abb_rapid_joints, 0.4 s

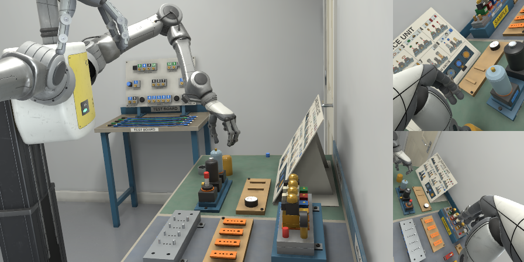R joints 156 134 -97 120 -65 107 -173, 264 -423 522, 0 0 -100, 94 34 0, 104, tips 9 -10 133, 25 112 135, 7 113 135, -11 113 131. L joints 104 60 -140 121 -4 -19 115, 556 155 139, 0 -1 -100, -77 64 0, 47, tips 13 -19 133, 25 -83 136, 7 -83 136, -11 -43 71. Torso joints 811. Base. Camera 464 -1282 535, 0 97 -24, 100 -2 -8
T_ROB_R: MoveAbsJ [155.8,133.9,-97.2,120.2,-65.0,106.8,-172.5], vmax, fine, tool0;
T_ROB_R: g_MoveTo 103.7;
T_ROB_R: Set_thumb [8.8,-10.0,133.1];
T_ROB_R: Set_index [24.9,112.3,134.9];
T_ROB_R: Set_middle [6.5,112.7,135.3];
T_ROB_R: Set_ring [-11.4,113.1,131.3];
T_ROB_L: MoveAbsJ [104.3,60.5,-140.5,121.2,-4.5,-19.2,115.3], vmax, fine, tool0;
T_ROB_L: g_MoveTo 47.4;
T_ROB_L: Set_thumb [13.5,-19.2,133.5];
T_ROB_L: Set_index [25.4,-82.7,135.6];
T_ROB_L: Set_middle [6.7,-82.9,135.7];
T_ROB_L: Set_ring [-10.5,-43.4,71.1];
Set_torso [810.9];
Set_base [0.0,0.0,0.0];

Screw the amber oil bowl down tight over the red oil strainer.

T_ROB_R: MoveAbsJ [155.8,133.7,-97.1,120.0,-64.9,106.9,-172.5], vmax, fine, tool0;
T_ROB_R: Set_thumb [8.8,-9.9,133.1];
T_ROB_R: Set_index [24.9,112.2,134.9];
T_ROB_R: Set_ring [-11.4,113.1,131.4];
T_ROB_L: MoveAbsJ [95.0,62.2,-135.1,120.7,1.8,-27.9,111.0], vmax, fine, tool0;
T_ROB_L: g_MoveTo 47.8;
T_ROB_L: Set_thumb [13.3,-19.2,133.5];
T_ROB_L: Set_index [26.1,-82.5,135.6];
T_ROB_L: Set_ring [-10.5,-43.4,71.2];
Set_torso [809.4];
